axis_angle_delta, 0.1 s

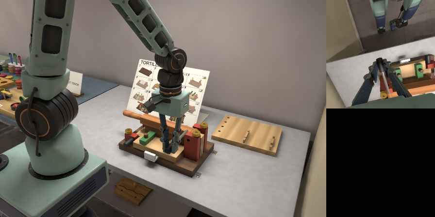R 297 -183 1022, 1 -1 -100, -2 100 -1, 20. Base. Camera -296 -525 1500, 76 47 -45, 53 -85 0

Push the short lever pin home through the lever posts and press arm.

position: -0.3 0.1 -3.3; rotation: 0.26 0.52 -0.81 0.9; gripper: 0.0
base: 0.0 0.0 0.0
